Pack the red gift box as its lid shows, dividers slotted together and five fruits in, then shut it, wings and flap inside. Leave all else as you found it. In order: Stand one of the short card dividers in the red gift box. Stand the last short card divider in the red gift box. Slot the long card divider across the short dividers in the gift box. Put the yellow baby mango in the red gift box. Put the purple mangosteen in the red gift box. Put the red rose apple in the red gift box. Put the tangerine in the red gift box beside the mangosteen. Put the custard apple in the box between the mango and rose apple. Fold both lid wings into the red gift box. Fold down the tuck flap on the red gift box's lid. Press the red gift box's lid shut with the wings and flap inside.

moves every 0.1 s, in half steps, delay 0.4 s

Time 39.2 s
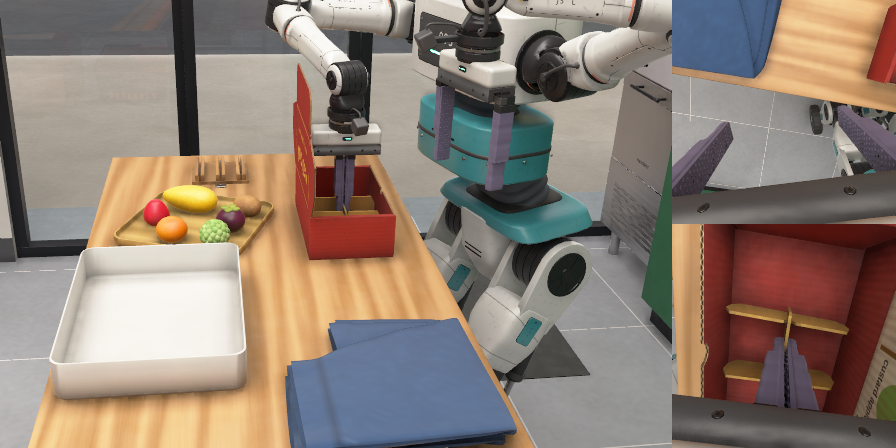C524 R509667625500600500401500486002e478582691 L554615549500600500455500589128e629553545

hold
hold
hold
hold
hold
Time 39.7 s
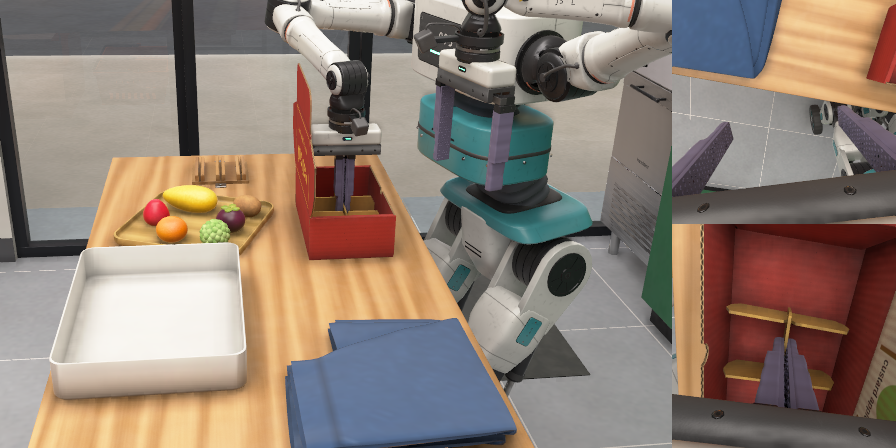C524 R509667625500600501401500486002e478582691 L554615549500600500455500589128e629553545

hold
R500480500
R500454500
R500432500
R501416504500500500511
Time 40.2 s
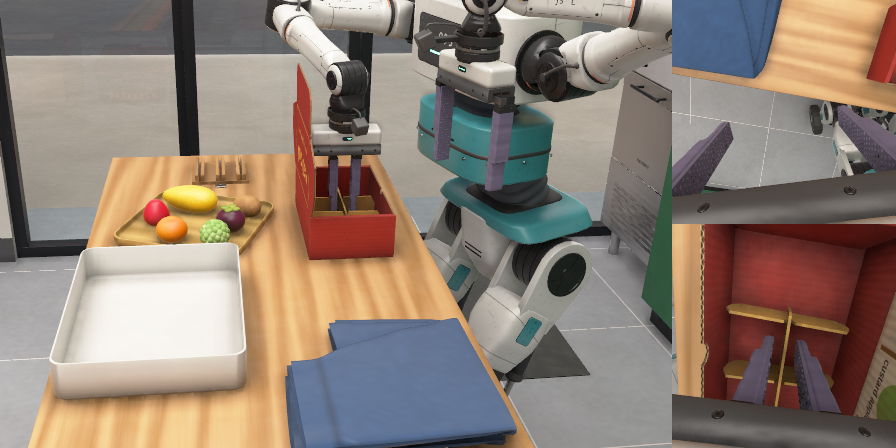C524 R509667625500600500401500486026e478582691 L554615549500600500455500589128e629553545

R502414527498492500500
R501420555498482500523
R500426573500476502500
R501428579500474502513
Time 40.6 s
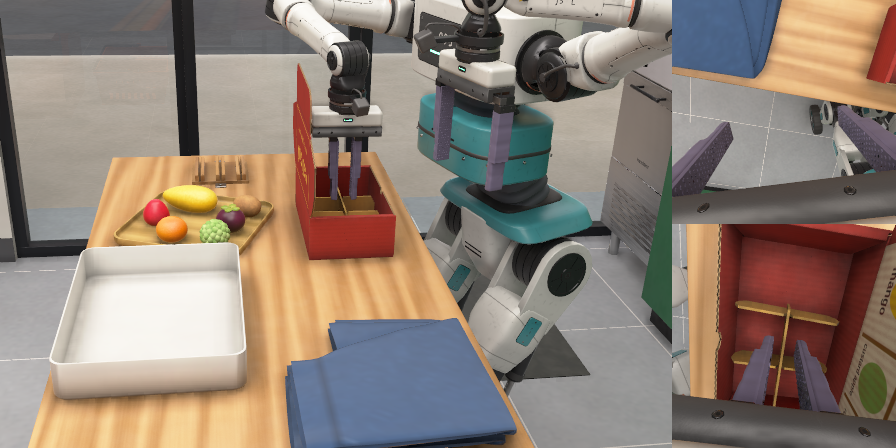C524 R509656625499600500401500486026e479577692 L554615549500600500455500589128e629553545

R501440569500476500500
R497454554500480500500
R494460548502484500500
R494460546502484500508
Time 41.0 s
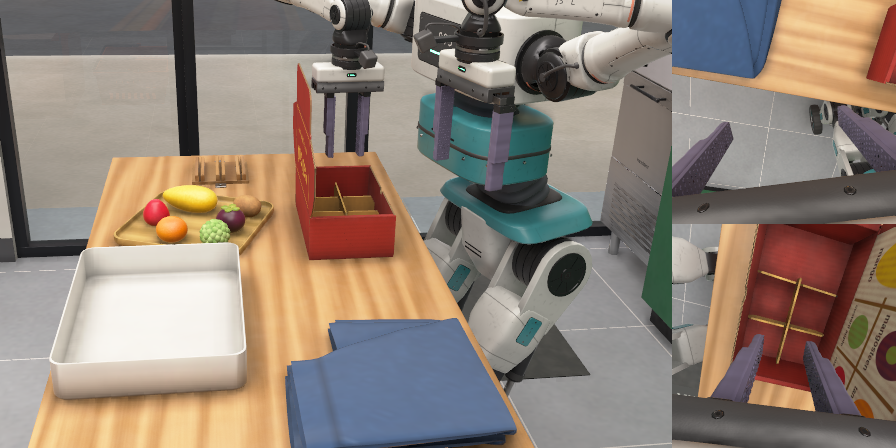C524 R509638637498600498404498472059e478569704 L554615549500600500455500589128e629553545

R487456553500480502500e508486560
R475448563500476502503
R463450563500476502500
R453460553500476502500
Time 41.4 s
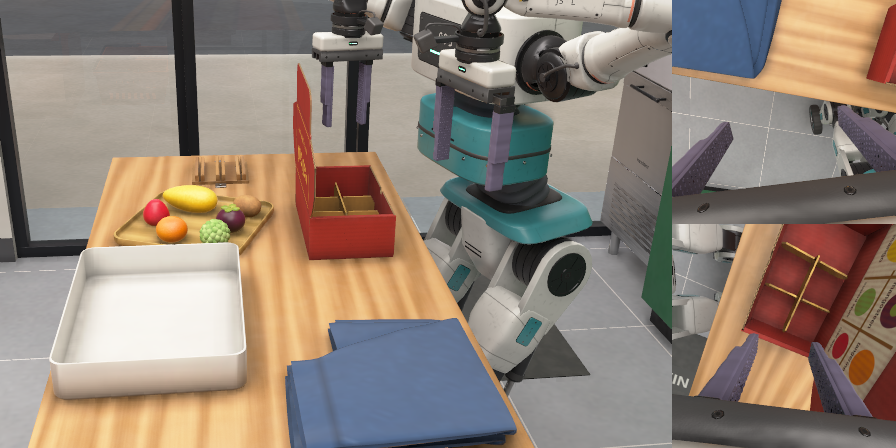C524 R508626650498600497410497457070e478565720 L554615549500600500455500589128e629553545

R436470542500476502500
R424480532500476502500
R414494518500476502500
R410508505500474502500
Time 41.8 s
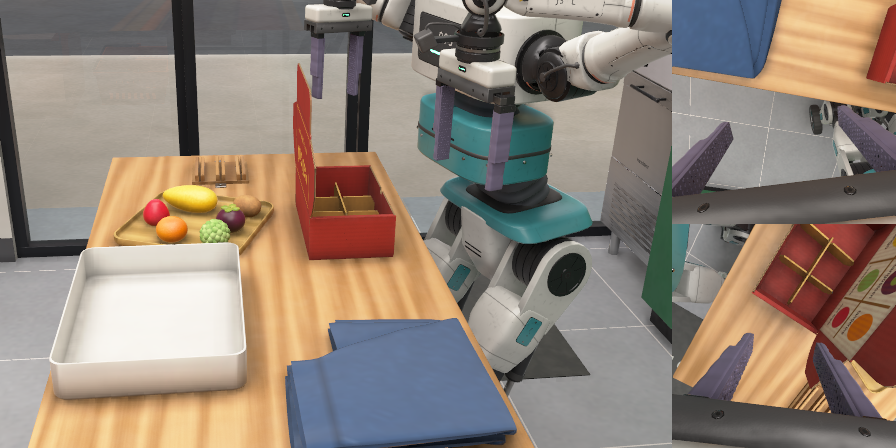C524 R502617662497600495418495443073e480564733 L554615549500600500455500589128e629553545

R409524489500474502500e494520499
R409536475497474504500
R413542465497472506500
R417548460499472504500
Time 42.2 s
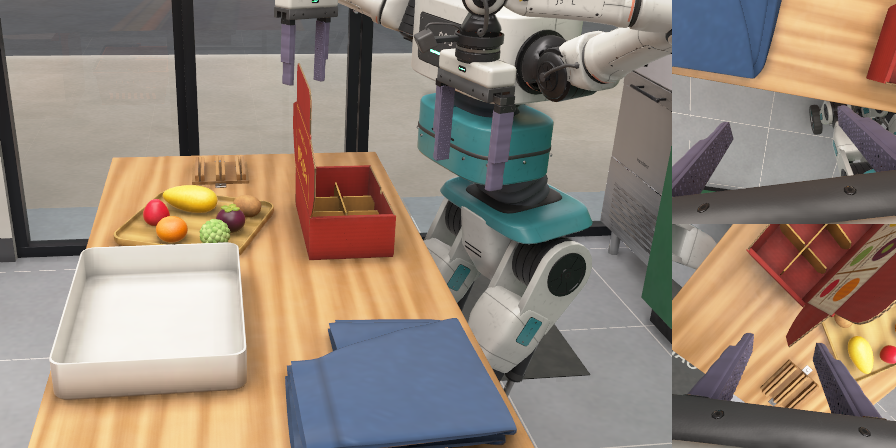C524 R485613668497600494430494429073e481569743 L554615549500600500455500589128e629553545

R419552452497474504500
R419556448497474504500
R420560446497472506500
R423562440497472506500
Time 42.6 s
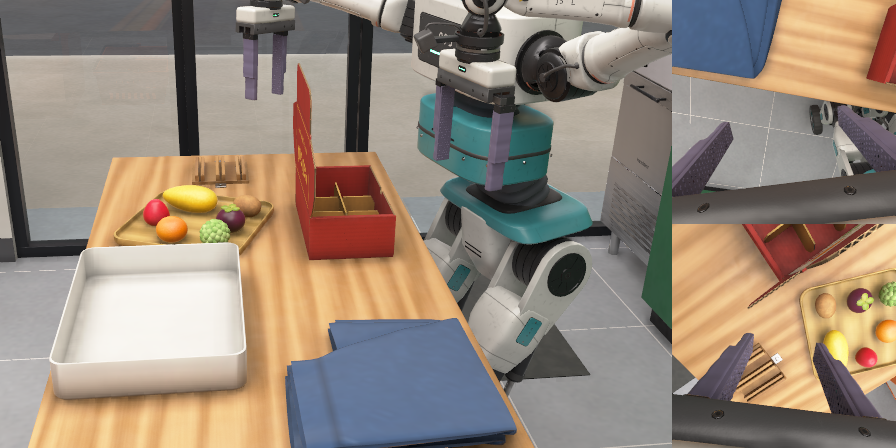C524 R464622662498600492448492415073e478576738 L554615549500600500455500589128e629553545

R425564439495472505500
R429568441495472503500
R446570457497480504500
R470570473499490504500
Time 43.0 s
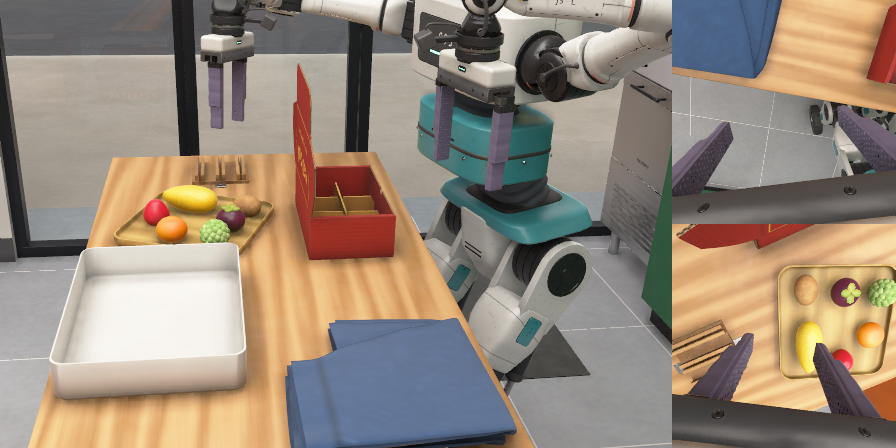C524 R446635651498599490466490406073e474582726 L554615549500600500455500589128e629553545

R488548486499496504500
R497520493
hold
hold
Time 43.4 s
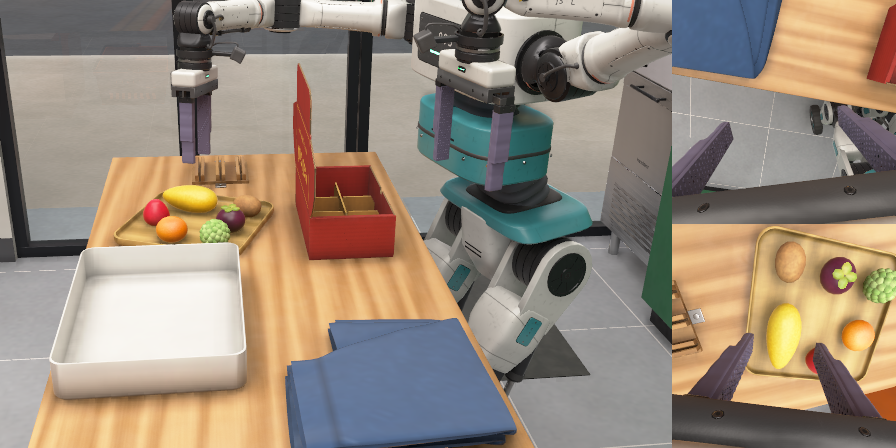C524 R435650642499599489480489403073e473588715 L554615549500600500455500589128e629553545

R500522498
R501544496500504500500
R501552496
R498546498
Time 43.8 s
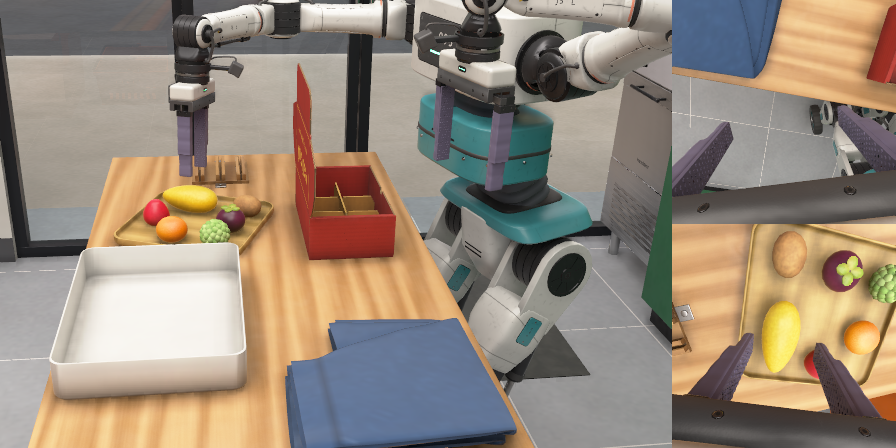C524 R435652641498599488481488403073e473589714 L554615549500600500455500589128e629553545

R500538500e502512502
R500530500e502508502
R500516500e500504500
R500506500
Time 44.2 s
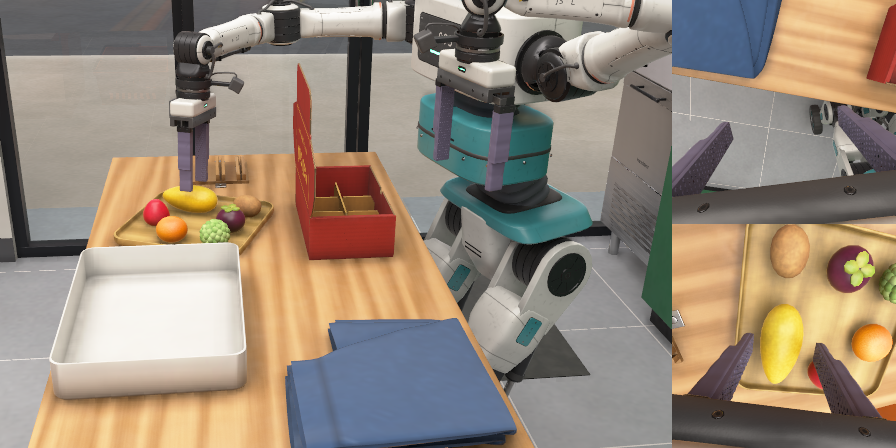C524 R434662641498599488479488403073e474594714 L554615549500600500455500589128e629553545

hold
R500498500498500500480
hold
R500500500500500500500
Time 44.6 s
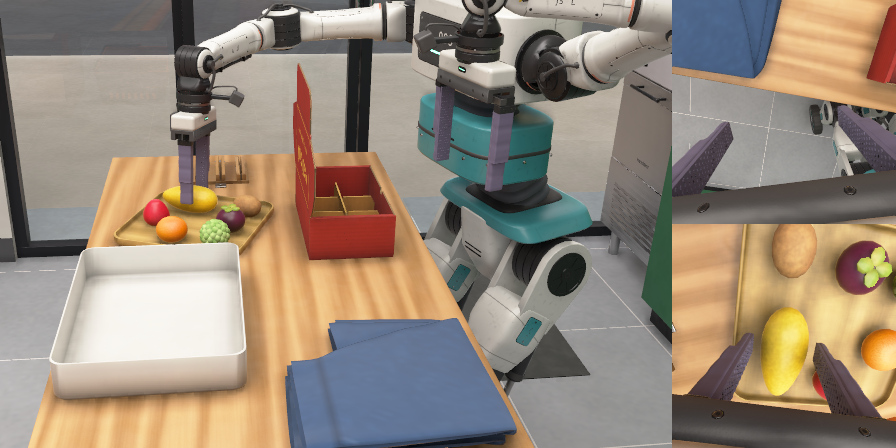C524 R435667641498599488480488403073e474595714 L554615549500600500455500589128e629553545

hold
hold
R500500500500500500494
hold
